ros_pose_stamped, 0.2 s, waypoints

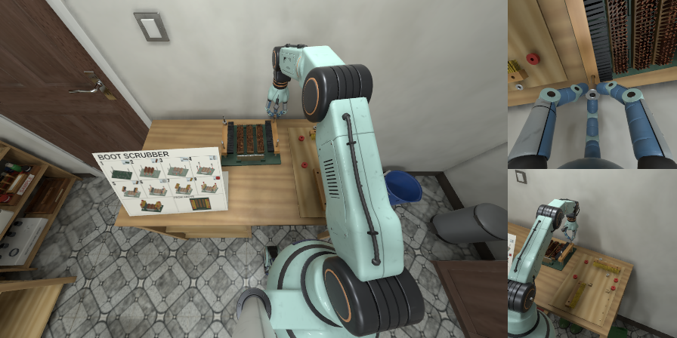R 654 107 150, 1 1 -100, 65 76 2, 17, tips 0 -16 146, 14 8 147, -15 9 146. Base. Head 0 62. Camera 34 210 741, 47 0 -88, 0 -100 0
pose: {position: {x: 0.6540, y: 0.1072, z: 0.1503}, orientation: {x: 0.344, y: 0.939, z: 0.007, w: 0.004}}
gripper: {position: 0.0167}
thumb: {thumb_x: 0.0000, thumb_y: -0.0156, thumb_z: 0.1463}
index: {index_x: 0.0136, index_y: 0.0076, index_z: 0.1465}
middle: {middle_x: -0.0154, middle_y: 0.0091, middle_z: 0.1464}
base: {forward: 0.0000, left: 0.0000, turn_left: 0.000}
head: {pan: 0.001, tilt: 1.082}

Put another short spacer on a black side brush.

pose: {position: {x: 0.6541, y: 0.1069, z: 0.1504}, orientation: {x: 0.344, y: 0.939, z: 0.007, w: 0.004}}
gripper: {position: 0.0013}
thumb: {thumb_x: 0.0000, thumb_y: -0.0125, thumb_z: 0.1450}
index: {index_x: 0.0084, index_y: 0.0048, index_z: 0.1445}
middle: {middle_x: -0.0084, middle_y: 0.0050, middle_z: 0.1434}
base: {forward: -0.0002, left: 0.0000, turn_left: 0.000}
